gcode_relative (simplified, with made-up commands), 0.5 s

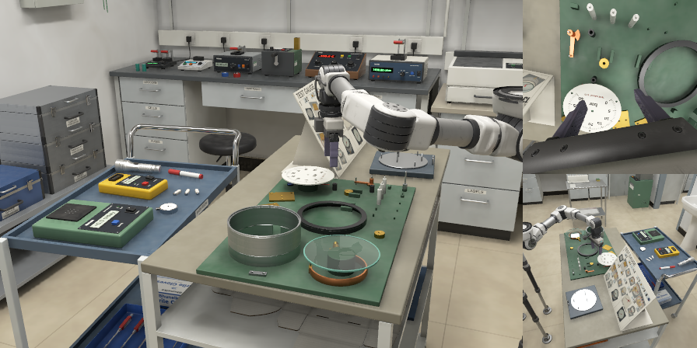R 702 -63 128, -1 0 -100, -40 91 0, 84. Base. Camera 341 1399 632, 34 -87 -35, -93 -36 -2

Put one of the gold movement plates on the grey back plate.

G91 G1 X65.9 Y87.2 Z-27.4 A-0.1 B0.1 C8.4 S84.0
